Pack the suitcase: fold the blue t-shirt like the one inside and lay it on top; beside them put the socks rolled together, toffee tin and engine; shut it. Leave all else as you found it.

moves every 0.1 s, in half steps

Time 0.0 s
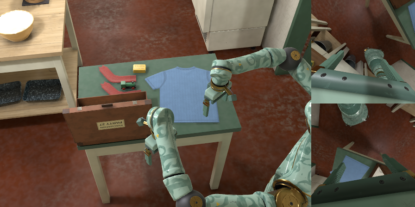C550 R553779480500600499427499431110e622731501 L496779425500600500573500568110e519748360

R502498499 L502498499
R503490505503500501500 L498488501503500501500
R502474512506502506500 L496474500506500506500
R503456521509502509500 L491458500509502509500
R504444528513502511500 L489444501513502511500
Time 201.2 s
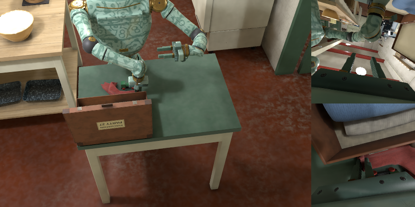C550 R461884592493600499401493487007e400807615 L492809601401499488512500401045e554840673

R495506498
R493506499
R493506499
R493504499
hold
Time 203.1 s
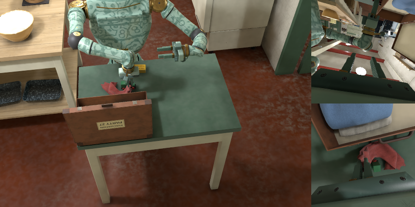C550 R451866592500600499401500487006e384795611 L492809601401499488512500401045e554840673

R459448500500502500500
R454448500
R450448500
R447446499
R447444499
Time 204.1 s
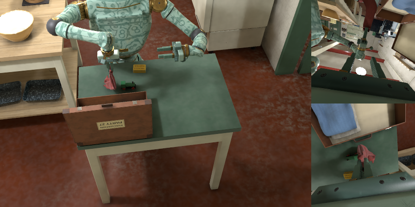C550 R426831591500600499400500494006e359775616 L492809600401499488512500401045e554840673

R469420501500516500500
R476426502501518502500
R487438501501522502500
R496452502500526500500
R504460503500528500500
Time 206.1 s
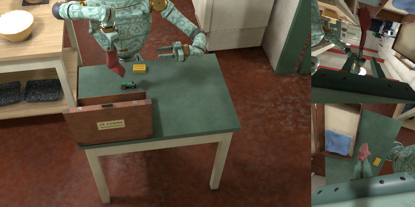C550 R432796593500600500444500583005e369757624 L492809601401499488512500401045e554840673

R516486505500526500500
R518486504499526498500
R518486504499524498500
R517488502500524500500
R515490503500524500500
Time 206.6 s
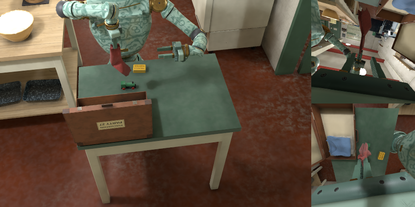C550 R437793593500600500465500594004e375756625 L492809601401499488512500401045e554840673

R516492505500524500500
R516492505500522500500
R518492504500520500500
R517492502499520498500
R515494503499520498500
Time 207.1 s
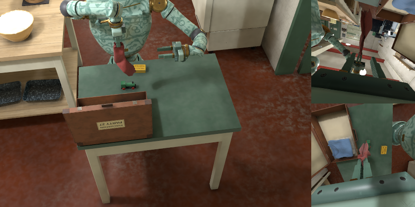C550 R442791594500600500484500599004e380755626 L492809601401499488512500401045e554840673

R508496502500512500500
hold
hold
hold
hold
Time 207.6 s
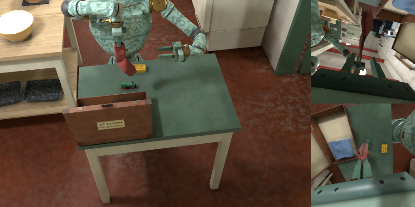C550 R443791594500600500487500599004e381755626 L492809601401499488512500401045e554840673

hold
hold
hold
hold
hold
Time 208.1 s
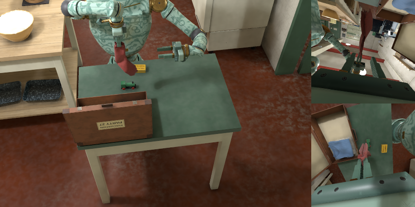C550 R443791594500600500487500599004e381755626 L492809601401499488512500401045e554840673

hold
hold
hold
hold
hold
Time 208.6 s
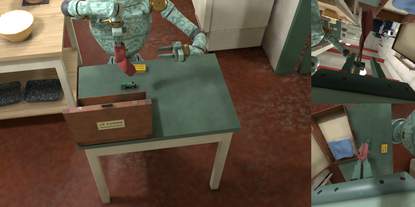C550 R443791594500600500487500599004e381755626 L492809601401499488512500401045e554840673

hold
hold
hold
hold
hold
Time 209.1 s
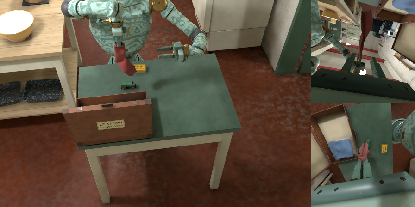C550 R443791594500600500487500599004e381755626 L492809601401499488512500401045e554840673

hold
hold
hold
hold
hold
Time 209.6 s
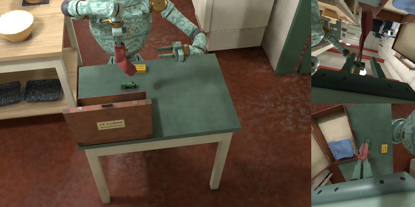C550 R443791594500600500487500599004e381755626 L492809601401499488512500401045e554840673

L491492500
L481486499
L474480498
L471478498
L467476498500498500500
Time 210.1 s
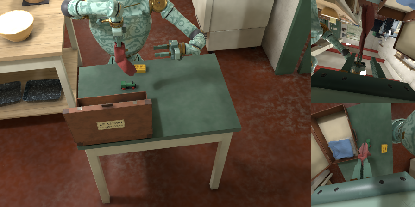C550 R443791594500600500487500599004e381755626 L487805600401499488513500401045e553839670

L461476496
L457476496
L452476496
L450476496
L450478496
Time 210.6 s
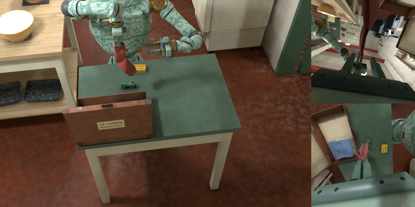C550 R443791594500600500487500599004e381755626 L474799598401499487513500401045e550838664

L447484495
L444488494502500499500
L443490495e475502471
L443492497e471504472
L445494496
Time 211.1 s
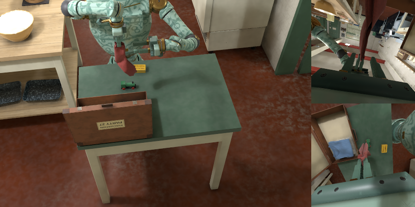C550 R443791594500600500487500599004e381755626 L459796597401500487513501401045e544838656

L447496495
L451498495
L457498496
L460498497
L464498497
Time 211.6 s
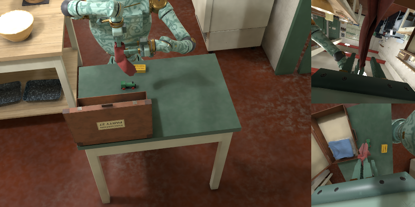C550 R443791594500600500487500599004e381755626 L447796595401500487513500401045e537838650

L471500498
L476500497
L487500501
hold
hold
L500498500
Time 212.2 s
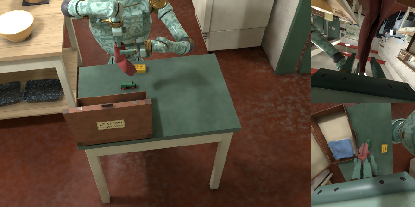C550 R443791594500600500487500599004e381755626 L443796595401500487513501401045e535838648

L498498501497500499497
L496498502
L494498501
L493498499
L493496499
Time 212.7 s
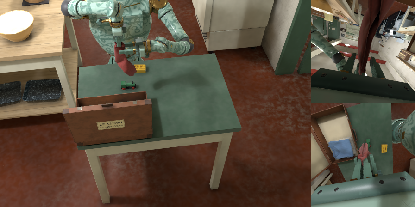C550 R443791594500600500487500599004e381755626 L442796594401500487513499401042e534838647

hold
hold
L499500503500500500485
hold
hold
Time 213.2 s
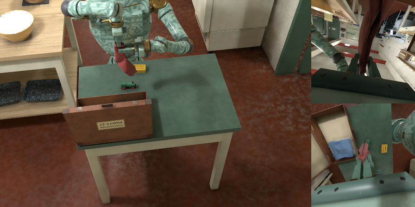C550 R443791594500600500487500599004e381755626 L441796594401500487513500401027e534837647

hold
L500498500500500500486
hold
hold
L501500502500500500487
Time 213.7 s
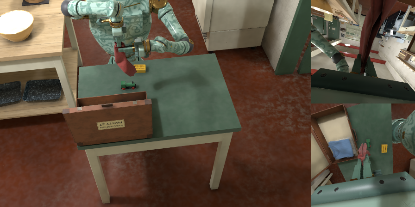C550 R443791594500600500487500599004e381755626 L441796594401500487513500401013e534837647

hold
hold
hold
hold
hold
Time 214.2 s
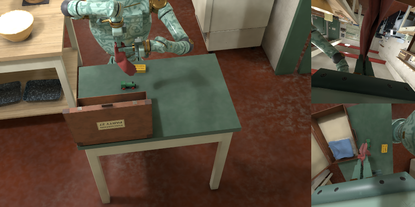C550 R443791594500600500487500599004e381755626 L441796594401500487513500401004e534837647

hold
hold
hold
hold
hold
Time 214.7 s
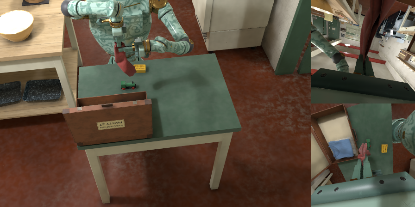C550 R443791594500600500487500599004e381755626 L441796594401500487513500401004e534837647

hold
hold
hold
hold
hold
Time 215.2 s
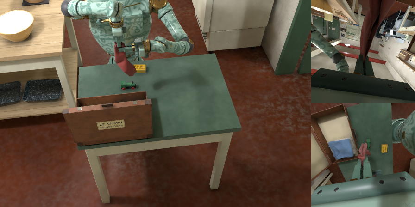C550 R443791594500600500487500599004e381755626 L441796594401500487513500401004e534837647

hold
R499500503500500500512
hold
hold
hold
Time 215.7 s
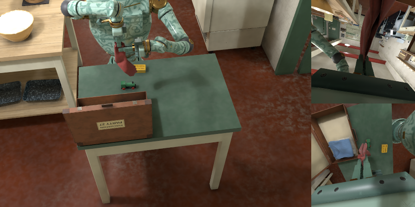C550 R443791594500600500487500599010e381755626 L441796594401500487513500401004e534837647

hold
hold
R498498501500500500511
hold
R496492502500500500505
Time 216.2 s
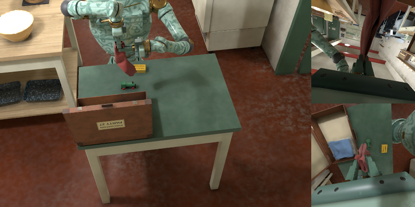C550 R442791594500600500487500599027e381755626 L441796594401500487513500401004e534837647

R487472501501496497500
R475456500501492493500
R468468499499488489500
R465488499497484486504
R464500497498480483500
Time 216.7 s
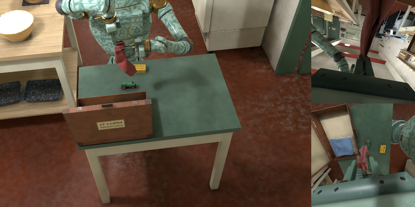C550 R436784594508600499479502598036e372753627 L441796594401500487513500401004e534837647

R464500497498480483500 L498498501
R462498498498480483500
R461498499498478483503
R461500499499478482500
R461500499499478482500
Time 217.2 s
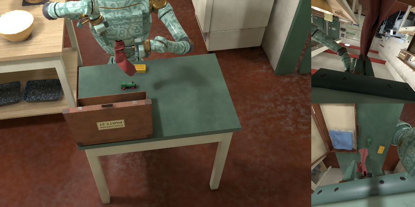C550 R426784593524597500461510591039e355759625 L441796594401500487513500401004e534837647

R462502498498478483500
R467500498497478481504
R472500499498478480500
R475500500497478481500
R478502501492478482500
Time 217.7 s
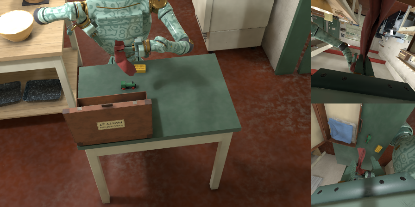C550 R417785592540591504445520581043e342766626 L441796594401500487513500401004e534837647

R479500500488478482503
R482502501488480482500
R484504500488480482500
R484506500486480483500 L501490502
R485508501486480483503 L501482502
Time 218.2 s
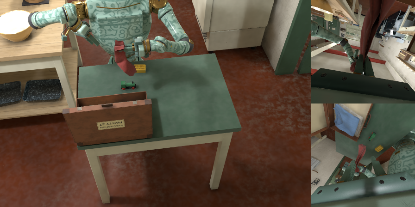C550 R412786592555584503436540566046e332775628 L441795594401500487513500401004e534837647

R485508501486482483500 L498478501
R487508501488482482500 L498478501
R488510502486480483500 L501478502
R489510501486480483500 L501480502
R489510501489482483500 L499478503e495494491
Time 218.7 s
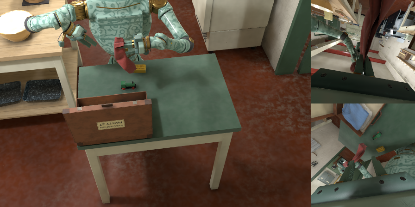C550 R409789592567574503434558547049e324783630 L441790594401500487513500401004e534833645

R491512500489482483503 L498478501
R492512502487482484500 L500478500
R495512503487484484500 L501478502
R496510502489484483500 L499480503
R496512502490484485500 L498480501
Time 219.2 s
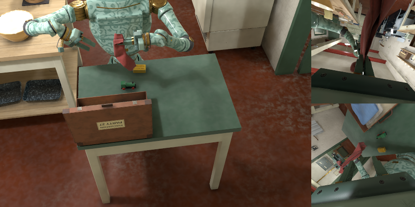C550 R407792592577564507438572529052e319791633 L441784594401500487513500401004e534830643

R496512502490484485500 L500478500
R498510501491486487503 L501480502e507480496
R499506503494492494500 L501488502e507486501
hold
R501498502
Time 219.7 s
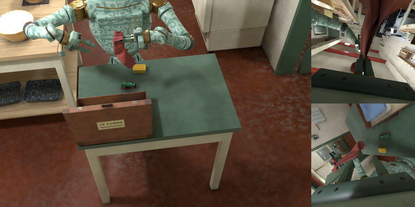C550 R406794592581558510441579518055e318794633 L441780594401500487513500401004e534826642

hold
hold
hold
hold
R501504502492496493500 L501490502
R500508500485494485500 L500480500
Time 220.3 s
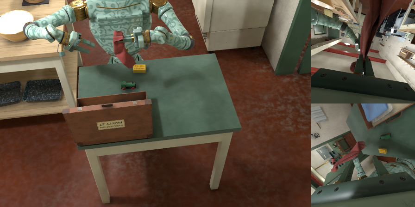C550 R407795592583556510444581514055e318795634 L441779594401500487513500401004e534826642

R500510500481494483500 L498476501
R501510502480494484500 L499474503e507476496
R504510503480492484500 L501474502e512470498
R503512501479492482500 L503472501e510472497
R503512501478492480500 L500470500e504474495
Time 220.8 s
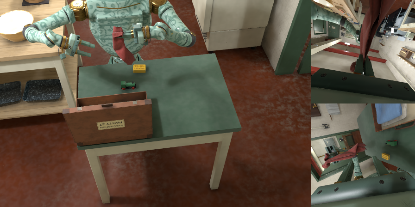C550 R407798592589545506456590497055e314802637 L441773594401500487513500401004e536819640

R501512502476492481503 L498470501e499480494
R504512503475492479500 L499472503
R505514502475492479500 L501472502
R505514502475492479500 L501472502
R505514502474490478500 L499474503
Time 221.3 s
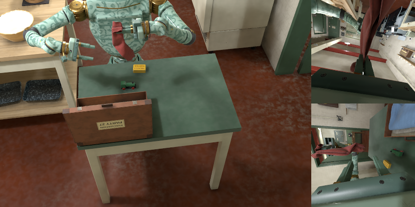C550 R408802592596527505476592470058e311809641 L441765594401500487513500401004e535814639

R506514503473490476500 L499476503
R508514502471490477500 L500478500
R508516502471490477500
R508516502471490477503
R510516501471490477500
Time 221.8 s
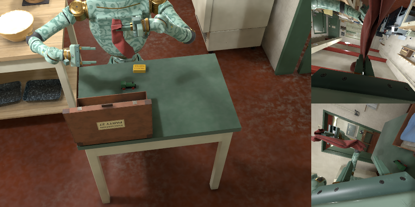C550 R410806592599508509499584445061e312819642 L441762594401500487513500401004e535811638

R511516503471492477500 L501498502
R511516503471496480500
R511514503469502481500
R514514504469506481500e508530507
R515516503469506481500
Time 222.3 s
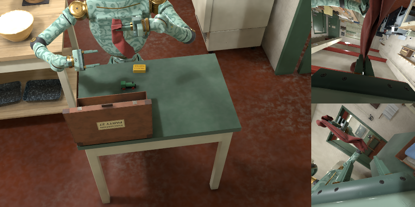C550 R414811593599492510513563424061e315828643 L441762594401500487513500401004e535811638

R520516503470506482500
R522516502470506482500
R522514502470506482500
R522514502470508482500
R524514503473506483500
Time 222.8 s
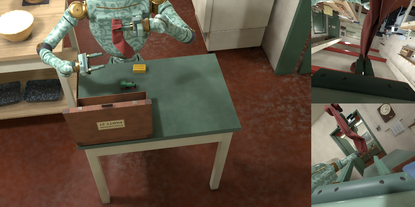C550 R419815593597478508516537408061e321840644 L441762594401500487513500401004e535811638

R524514503473506485500
R524514503473506485500
R523512504475506484500
R523512504476504486500
R524512503477504487500
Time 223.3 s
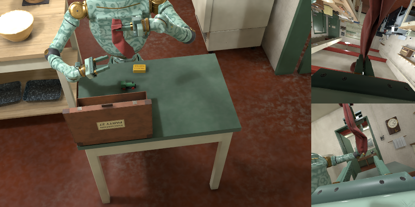C550 R426819593594467510515512402061e331850644 L441762594401500487513500401004e535811638

R522510502480504488500
R520508503483504489500
R513506502489504492500
hold
hold
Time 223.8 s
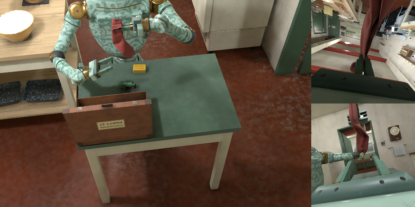C550 R429821594592462511513500401061e337855644 L441762594401500487513500401004e535811638

hold
hold
hold
L501500502
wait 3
R509496504
R517492506499500498506
R525488509
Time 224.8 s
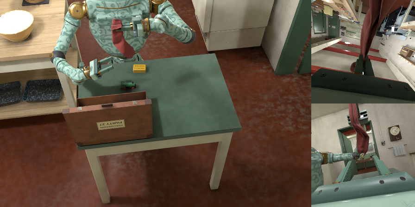C550 R430820594592462512513500401061e338855644 L441762594401500487513500401004e535811638

R531486510499500498511
R536484512
R541484512499500498517
R543482513
R545480512501500497500
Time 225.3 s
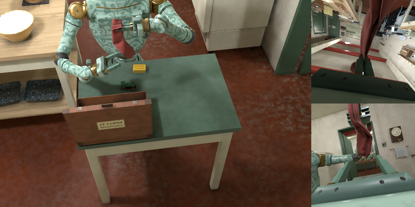C550 R441816597591460512513499401078e344857641 L441762594401500487513500401004e535811638

R547480511
R546480509
R543480508500500500500
R542480509499500498500
R538482507
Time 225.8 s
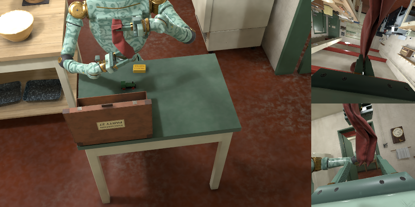C550 R453811599590459512513499401078e352857637 L441762594401500487513500401004e535811638

R532484505
R526488506502500499500
R521490505
R511494503
hold
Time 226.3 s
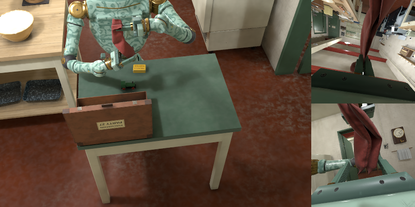C550 R460808600590458512513500401078e357856634 L441762594401500487513500401004e535811638

hold
hold
R498494501500500500482
R498490501500500500463
hold
R498498501
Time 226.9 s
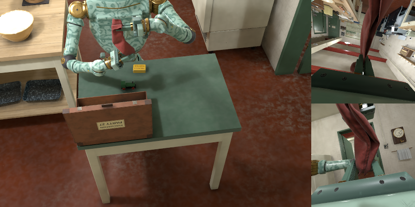C550 R459807600590458512513500401041e357856634 L441762594401500487513500401004e535811638

hold
hold
R498498501500500500483
hold
hold
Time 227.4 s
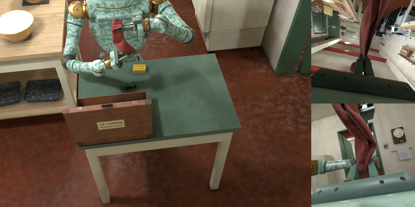C550 R459807600590458512513500401024e356856634 L441762594401500487513500401004e535811638

R501498502498500501485
hold
hold
R501500502500500500491
hold
